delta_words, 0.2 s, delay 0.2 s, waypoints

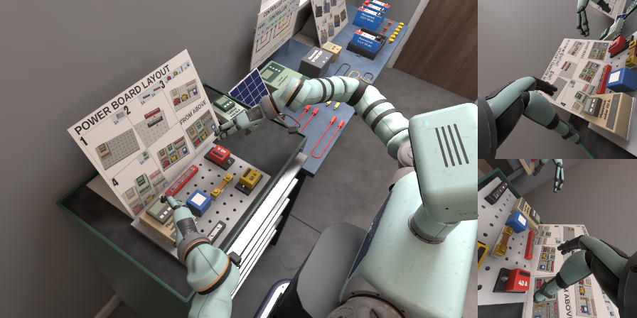R 49 670 618, -39 90 17, -84 -27 -47, 81, tips 13 -10 103, 18 89 104, 3 90 105. L -84 662 337, -45 82 36, 28 51 -81, 81, tips 13 10 103, 18 -89 104, 3 -90 105. Base. Camera 830, 8 78 62, 100 -10 0

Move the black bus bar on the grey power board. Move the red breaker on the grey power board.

R right 0 tipaway 0t500500500i500500500m500500500 L right 18 down 30 near 4 tipnear 4 ccw 2 tipright 10t500500500i500500500m500500500 B500501500
